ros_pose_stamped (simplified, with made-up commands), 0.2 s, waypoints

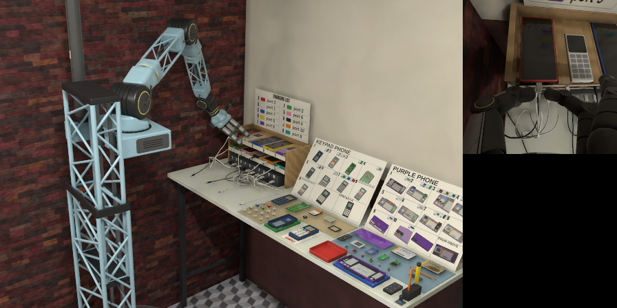R 830 379 177, 60 -8 -80, -4 -100 7, 14, tips 0 -20 158, 30 114 165, 0 17 160, -30 114 166. Camera -784 -1840 1063, 55 76 -34, 81 -58 1
pose: {position: {x: 0.8299, y: 0.3787, z: 0.1772}, orientation: {x: 0.947, y: -0.006, z: 0.318, w: 0.038}}
gripper: {position: 0.0138}
thumb: {thumb_x: 0.0000, thumb_y: -0.0196, thumb_z: 0.1576}
index: {index_x: 0.0303, index_y: 0.1135, index_z: 0.1655}
middle: {middle_x: 0.0000, middle_y: 0.0175, middle_z: 0.1603}
ring: {ring_x: -0.0303, ring_y: 0.1142, ring_z: 0.1656}

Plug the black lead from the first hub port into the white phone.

pose: {position: {x: 0.8217, y: 0.3796, z: 0.1820}, orientation: {x: 0.947, y: -0.001, z: 0.319, w: 0.037}}
gripper: {position: 0.0146}
thumb: {thumb_x: 0.0000, thumb_y: -0.0203, thumb_z: 0.1577}
index: {index_x: 0.0303, index_y: 0.1235, index_z: 0.1580}
middle: {middle_x: 0.0000, middle_y: 0.0172, middle_z: 0.1609}
ring: {ring_x: -0.0303, ring_y: 0.1220, ring_z: 0.1592}
